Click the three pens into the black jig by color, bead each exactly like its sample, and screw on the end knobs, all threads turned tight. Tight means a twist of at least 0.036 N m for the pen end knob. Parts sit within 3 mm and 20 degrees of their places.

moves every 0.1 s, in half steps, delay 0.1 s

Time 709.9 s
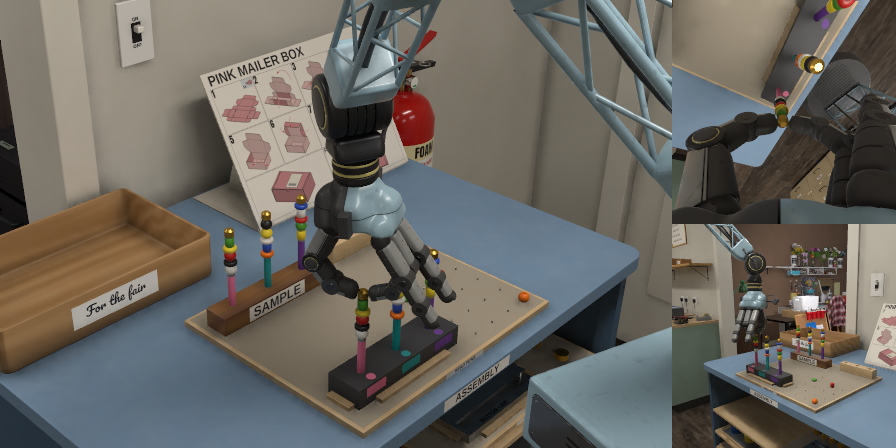C530 R513694534508600497595491471013t500480658i530606672m500516660r470600675e536542459

R500492500500396500500t500496500i500508495r500513491
R500496500500394500500t500499501i500513490r500516488
R500500500500394500500i500507494r500511492
R501500502500394500500i500509492r500510492
R500500500500396500500i500507494r500506495
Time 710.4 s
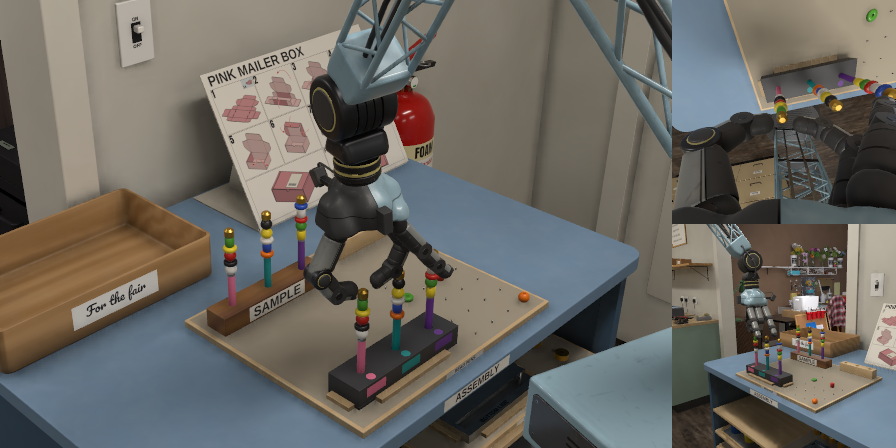C530 R513691535507600505577491563022t500475658i530617663m500521660r470614666e547535466

R500498500498398501500r500506494
R500498500498402501500r500506495
R499498503500404500500
R498498501501404502500
R500500500498404501500
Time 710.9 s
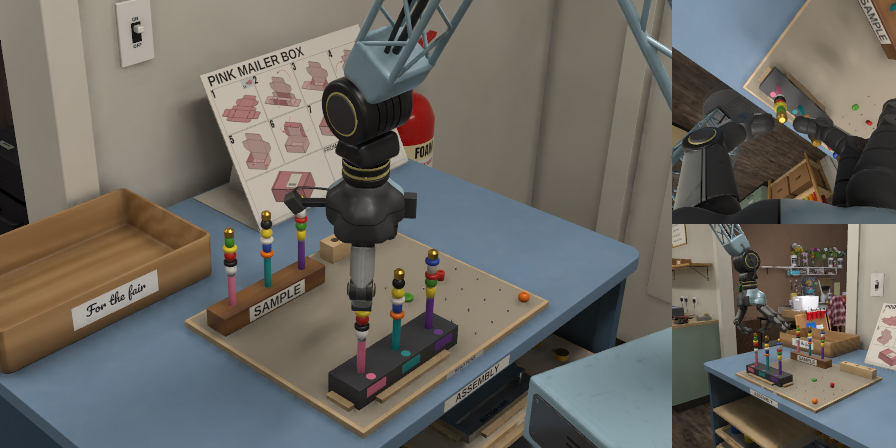C530 R513691535500600509497491600022t500476658i530625657m500521660r470624657e558529476

R503500501498406501500e537492541
R501500502498408501500
R499500498500408500500
R500498500500408500500
R500500500498408501500
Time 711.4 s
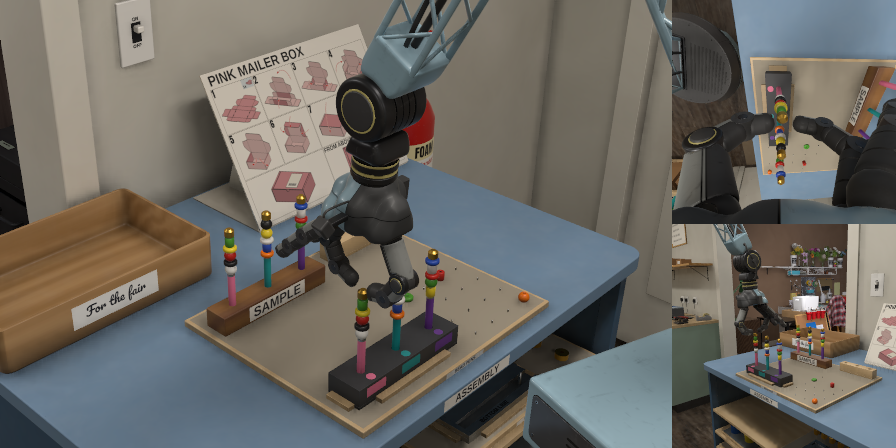C530 R512691535494600506423492563022t500476658i530625657m500521660r470624657e567527487

R500500500498406501500
R500500500498406501500
R500498500498404501500
R500500500500404500500
R501500502500404500500
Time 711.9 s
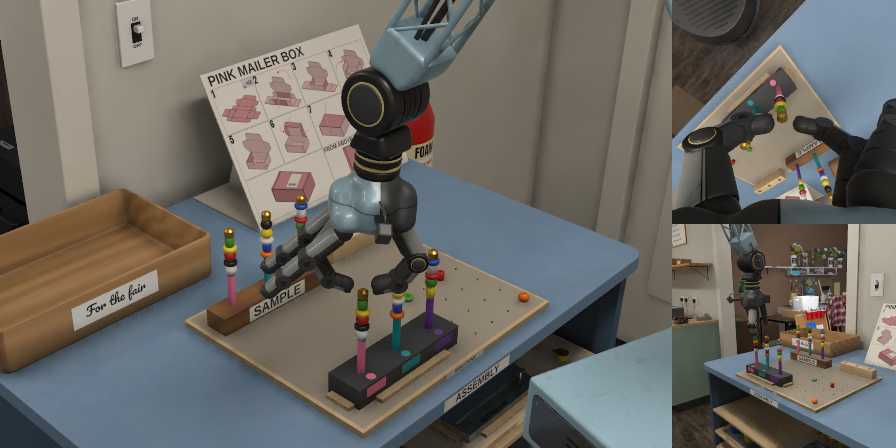C530 R512691535492600499402492484022t500476658i530625657m500521660r470624657e575528499

R500500500498402501500
R500500500498400501500
R502500499500396500500
R502500499500394500500
R500500500500394500500e513516539
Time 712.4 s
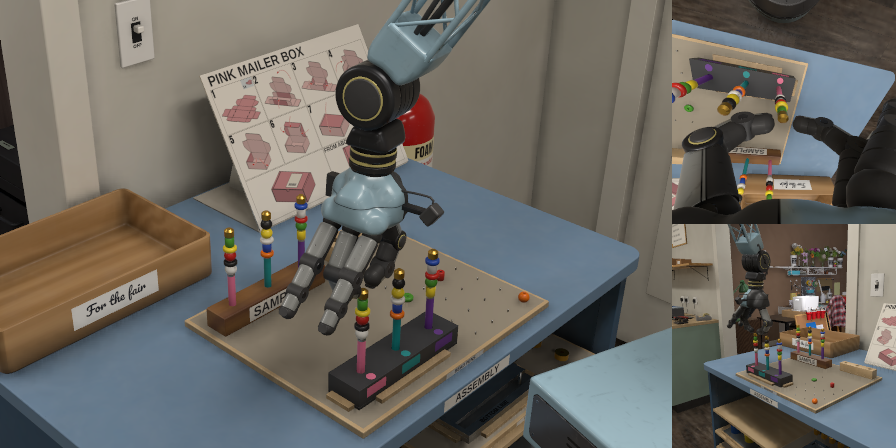C530 R512691535495600493444491418022t500476658i530625657m500521660r470624657e581531511

R503504501497396499500
R502508499497396499500
R500512500500402500500
R500514500500418500500
R502514499500444500500
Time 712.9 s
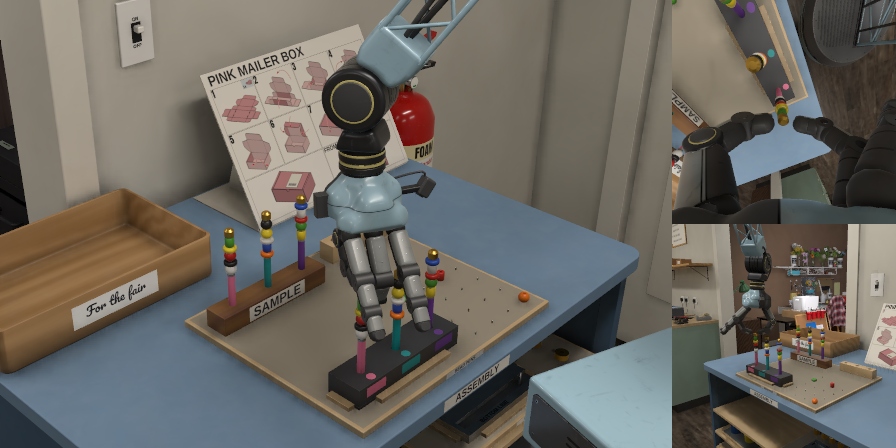C530 R513692535504600492542491410022t500476658i530625657m500521660r470624657e584536522

R500508500500472500500
hold
hold
hold
Rt500503500m500497501
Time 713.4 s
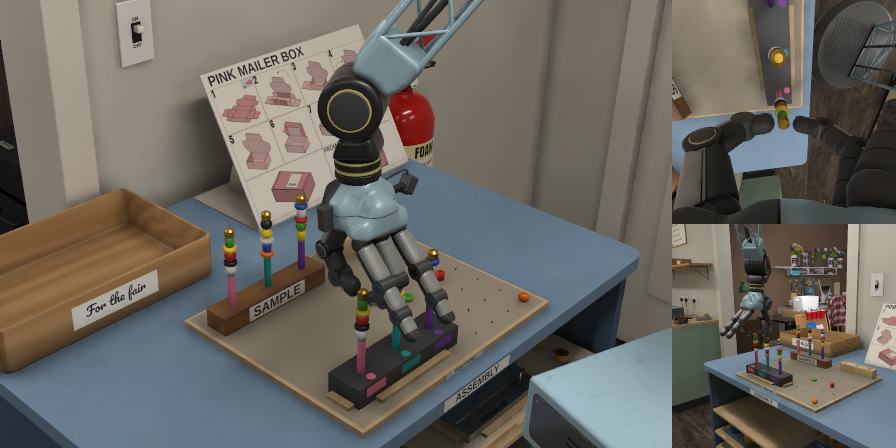C530 R513694535506600493565491424022t500476658i530625657m500521660r470624657e584538525

Rt500505500m500496501
R499500498t500505500m500495500
Rt500504500m500495500
Rt500504500m500495500
Rt500498500m500498500
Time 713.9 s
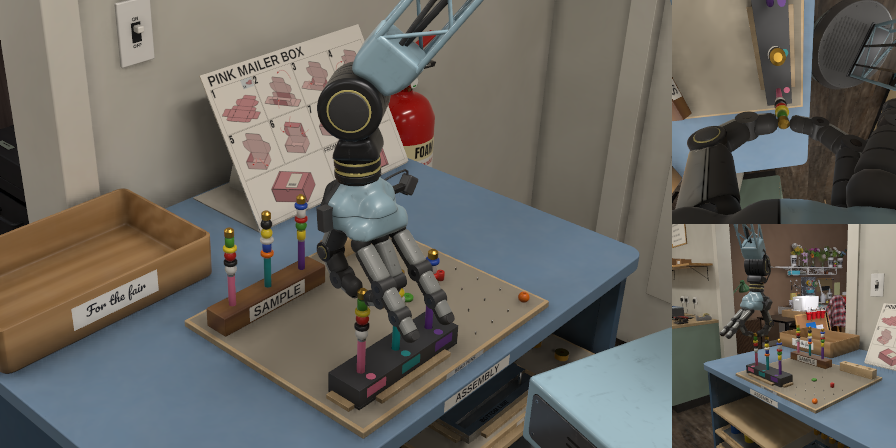C530 R513694535506600493564491424012t500481658i530625657m500516661r470624657e584538525

Rt500500499i500499501m500498498
Rt500502498i500495504m500495497r500497503
Rt500504498i500493506m500493496r500492507
Rt500504498i500493506r500491508
R500498500500512500500t500505498i500492506m500493497r500491507
R500498500500536500500i500492506m500493497r500491506
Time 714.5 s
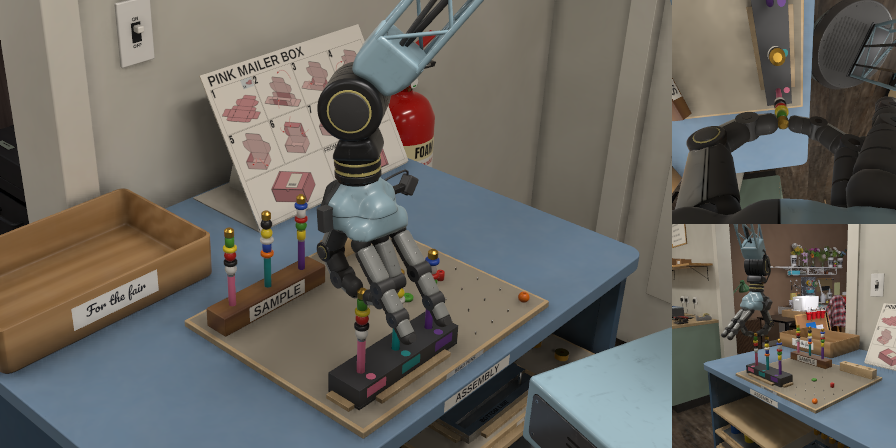C530 R513694535506600493564491423010t500481657i530618663m500515660r470617664e584538525

R500498500500564500500i500492506r500493505
R500498500500586500500i500492505m500492496r500492505
R500498500500600500500i500492505r500492505e484480461
R498498501500606500500
R498498501502606499500i500494503r500495503
